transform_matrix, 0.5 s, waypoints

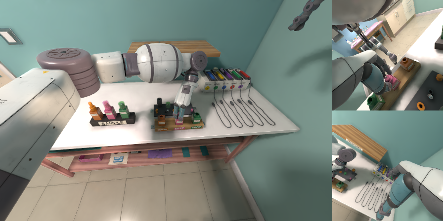R 556 -464 463, 0 0 -100, 100 0 0, 119, tips 21 -14 152, 30 130 154, 6 130 155. L 612 -118 97, 0 0 -100, 92 -39 0, 23, tips 17 -35 153, 34 -81 155, 8 -77 153. Base. Head -5 45. Camera 227 -8 518, 70 -7 -71, -10 -100 0
right matrix: 0.000 1.000 0.000 0.556 1.000 0.000 0.000 -0.464 0.000 0.000 -1.000 0.463; gripper: 0.119; thumb: 0.021 -0.014 0.152; index: 0.030 0.130 0.154; middle: 0.006 0.130 0.155
left matrix: 0.387 0.922 -0.003 0.612 0.922 -0.387 0.001 -0.118 0.000 -0.003 -1.000 0.097; gripper: 0.023; thumb: 0.017 -0.035 0.153; index: 0.034 -0.081 0.155; middle: 0.008 -0.077 0.153
base: 0.000 0.000 0.000
head: -0.096 0.789

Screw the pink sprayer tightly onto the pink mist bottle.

right matrix: 0.000 1.000 -0.001 0.556 1.000 0.000 0.000 -0.464 0.000 -0.001 -1.000 0.463
left matrix: -0.176 0.984 -0.002 0.613 0.984 0.176 -0.002 -0.116 -0.002 -0.002 -1.000 0.098; gripper: 0.034; thumb: 0.021 -0.031 0.153; index: 0.034 -0.085 0.154; middle: 0.009 -0.086 0.154
